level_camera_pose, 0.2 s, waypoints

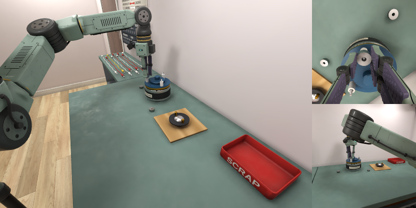R -58 272 717, 0 100 0, 33 0 94, 23. Base. Camera 403, -2 54 84, 100 4 0
R485568429500600500533500594023 B500500500

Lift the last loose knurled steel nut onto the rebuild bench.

R485567429500600500524500597018
